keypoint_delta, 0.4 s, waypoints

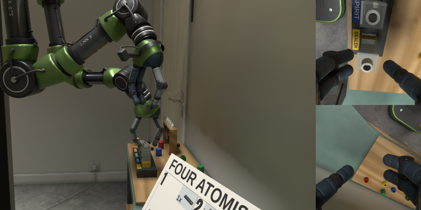R -25 113 752, 0 100 0, -69 0 72, 38, tips 0 -28 145, 12 27 147, -12 27 147. L -31 300 1000, 1 99 -14, 99 1 14, 38, tips 0 28 145, 12 -27 146, -12 -27 147. Base. Camera 1251, 0 16 99, 100 -3 0

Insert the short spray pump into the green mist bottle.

R500499500503500497496500504t500500500i500500500m500499500 L523457552494501523509500500t500500500i500501500m500501500 B500500500
